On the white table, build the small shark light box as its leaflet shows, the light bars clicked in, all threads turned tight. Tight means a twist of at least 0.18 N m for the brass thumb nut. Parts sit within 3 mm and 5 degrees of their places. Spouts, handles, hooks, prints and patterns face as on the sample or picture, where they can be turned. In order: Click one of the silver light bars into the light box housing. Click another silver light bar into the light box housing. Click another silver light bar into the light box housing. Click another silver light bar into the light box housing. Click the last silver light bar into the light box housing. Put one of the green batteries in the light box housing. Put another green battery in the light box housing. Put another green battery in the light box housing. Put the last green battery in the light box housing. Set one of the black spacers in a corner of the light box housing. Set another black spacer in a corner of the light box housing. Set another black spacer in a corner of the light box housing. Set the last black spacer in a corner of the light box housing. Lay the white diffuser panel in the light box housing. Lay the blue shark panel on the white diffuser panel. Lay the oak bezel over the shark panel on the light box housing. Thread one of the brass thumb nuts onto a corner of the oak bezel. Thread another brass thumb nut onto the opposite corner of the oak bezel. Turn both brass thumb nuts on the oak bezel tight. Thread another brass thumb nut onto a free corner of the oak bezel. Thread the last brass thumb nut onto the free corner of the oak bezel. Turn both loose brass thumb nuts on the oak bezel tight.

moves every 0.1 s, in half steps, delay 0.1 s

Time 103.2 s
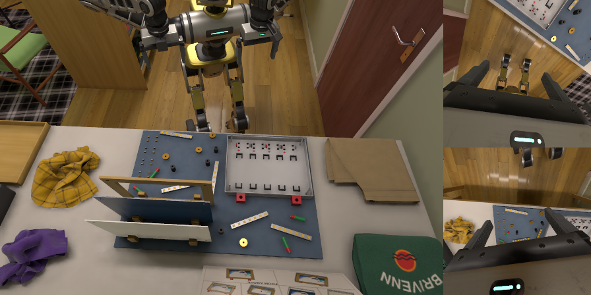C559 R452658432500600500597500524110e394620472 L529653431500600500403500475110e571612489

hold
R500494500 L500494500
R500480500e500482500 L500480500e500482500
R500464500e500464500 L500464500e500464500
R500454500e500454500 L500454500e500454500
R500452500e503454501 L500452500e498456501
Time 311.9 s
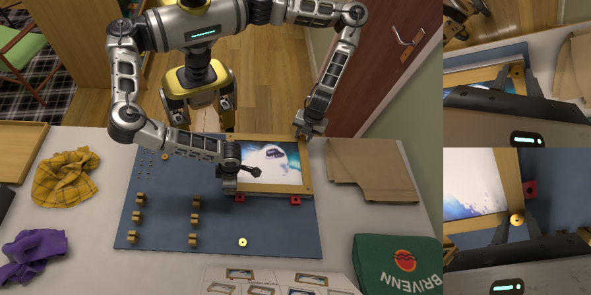C559 R505717342499600500509500400034e441631348 L580717392500600500593500464034e605629451

R500500500500386500500 L500500500500386500500
R500502500502386499500 L500500500500386500500e500502500
R500500500502388499500 L499500498500388500500
R500500500500388500500 L499500498501388502500
R500500500500386500500 L499500503501386502500
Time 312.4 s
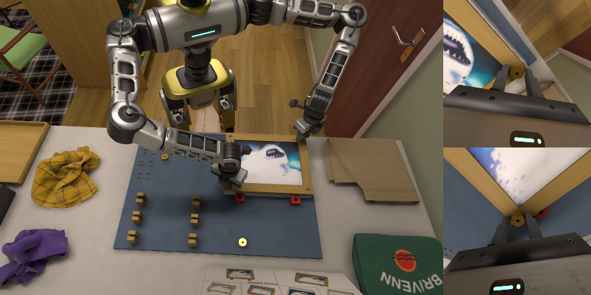C559 R505717342500600500591500458034e441631348 L580717392500600500578500563034e606630451

R500500500500386500500e503494501 L501500502502386499500e501502502
R500500500500388500500 L500500500502388499500
R500500500500386500500 L501500497500388500500
R500500500500386500500 L500500500500386500500e500500500
R500500500500388500500 L500500500500386500500
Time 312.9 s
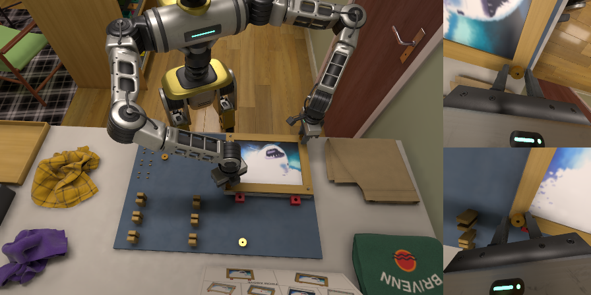C559 R505717342500600500575500566034e441631348 L580717392499600500475500597034e606631452

R500500500500394500500 L499500498500394500500
R500500500501432502500 L500500500500434500500
L501500502500476500500
R500500500500496500500
hold
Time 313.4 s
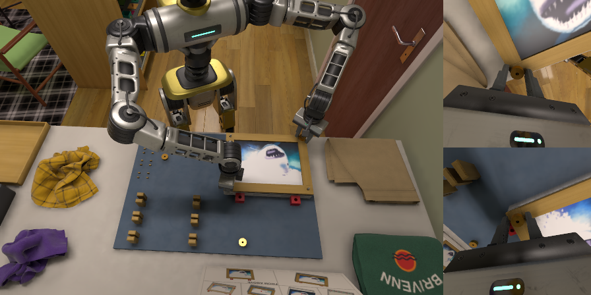C559 R505717342499600500523500597034e441631348 L580717392500600500424500565034e605632452

hold
hold
hold
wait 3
R500500500500548500486 L500500500500546500487
R500500500500594500500 L500500500500592500500
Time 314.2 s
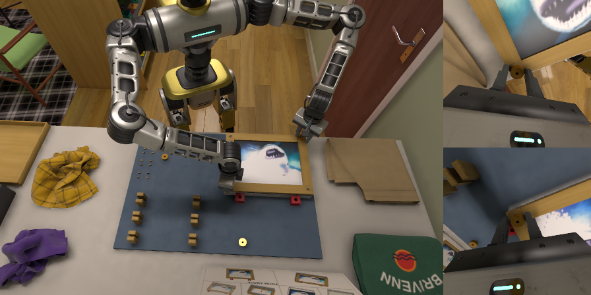C559 R505717343499600500535500594025e441631348 L580717392500600500433500574026e606632452

R500500500500612500500e503496501 L500500500500610500500e501494497
R499500498500612500500 L501500502500612500500
R499500498500614500494 L501500502500614500494
R499500498498614501500 L501500502500614500500e500494496
R498500497498614501500 L501500502500614500500
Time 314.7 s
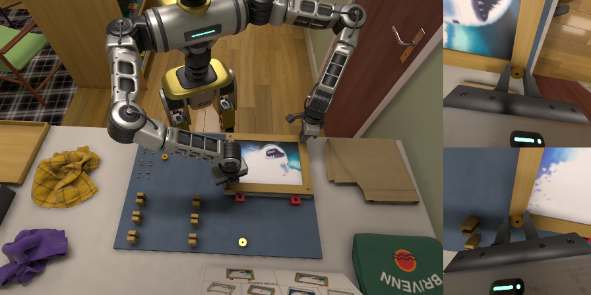C559 R506717343500600500599500517025e441631348 L580717392499600500529500596025e605631452

R496500498498614501500 L501500502500614500500
R496500498498614501500 L501500502498614501500e500490496
R496500498498614501500e500494500 L501500502498612501500
R494500497499614503500 L501500502498612501500
R494500497499614503500 L501500502498614501500
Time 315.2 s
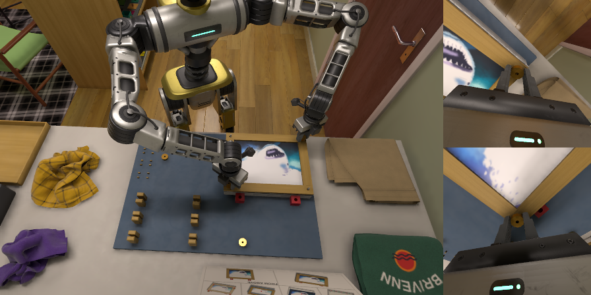C559 R506717343500600500564500423025e441630348 L580717392500600500597500523025e605629450

R495500499499614503500 L501500502500614500500
R493500500501614502500 L501500502500614500500
R493500500501614502500e502494499 L501500502500612500500
R493500500501614502500 L501500502500612500500
R494500501501614502500 L501498502498614501500e500490496
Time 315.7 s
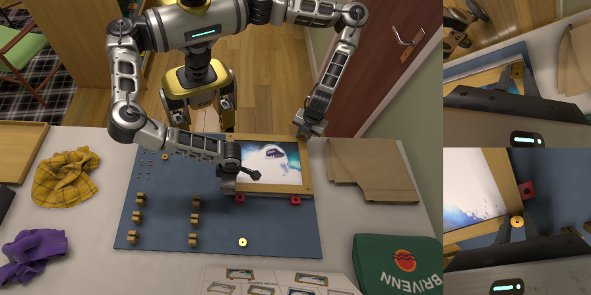C559 R506717342501600500465500406025e441630348 L579717392500600500569500427025e605629450

R492500502501614502500 L501498502498614501500
R492500502502614503500 L501498502500614500500
R493500504502612503500 L501498502500614500500
R495500503501612502500 L501498502500614500500
R495500503501614502500 L501498502498612501500e500490496
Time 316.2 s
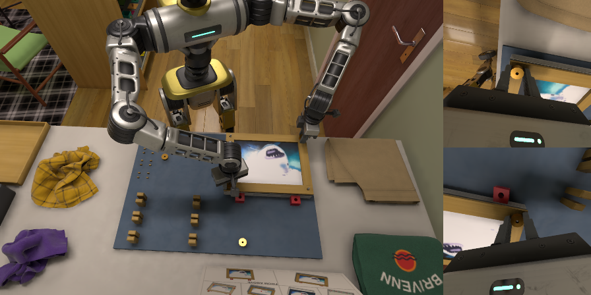C559 R506717342500600500404500472025e441630348 L579717392499600500481500402025e605627449

R496500505501614502500 L500498500498612501500
R496500505501614502500 L500498500497614499500
R498500504501614502500e503494501 L500498500497614499500
R498500504501614502500 L501498502498614501500
R498500504501612502500 L501498502500614500500
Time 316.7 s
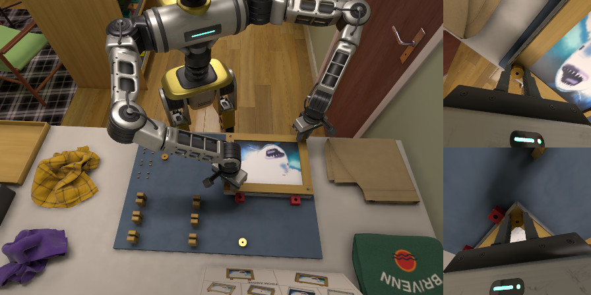C559 R506717342500600500429500570025e441630348 L579717392500600500406500467025e605625449

R499498503501604502500 L500498500500606500500
R499498503500568500500 L500498500500566500500
L500498500500524500500
R501498502502504499500
R501498502502492499510 L501498502500492500510
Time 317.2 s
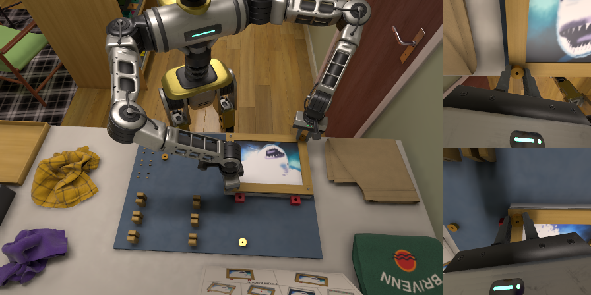C559 R505717342499600500482500598025e441630348 L580717392500600500404500527025e605625448

R501498502502454499509 L501498502500454500509
R500498500500412500500 L501498502500412500500e501500502
R498500501500390500500 L500500500500392500500
R500500500500386500500e500496500 L499500498500388500500
R500500500500386500500 L500500500500386500500
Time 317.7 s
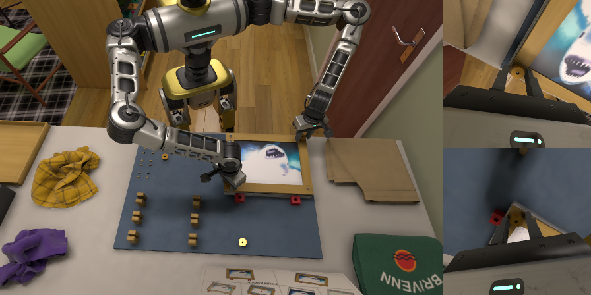C559 R505717343500600500426500568034e441631348 L580717392500600500406500465034e605625449

R500500500500386500500 L500500500500386500500
R500502500500388500500 L500500500501386502500
R499500498500388500500 L500500500501386502500e500502500
R500500500500386500500 L500500500500386500500
R500500500500386500500 L500500500500388500500
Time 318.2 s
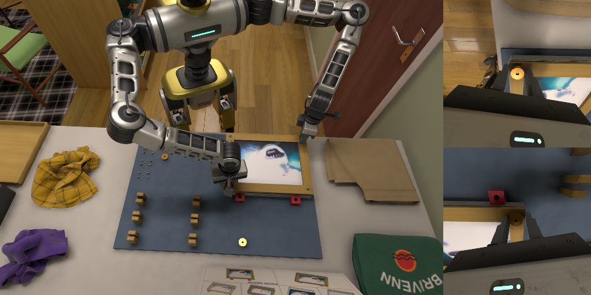C559 R505717342500600500405500470034e441631348 L580717392499600500484500401034e605627450

R500500500500386500500 L499500503502388499500
R500500500500386500500e504496500 L500500500502386499500
R500500500500388500500 L499500498500386500500e500500500
R500500500500388500500 L502500499500386500500
R500500500500386500500 L500500500500386500500
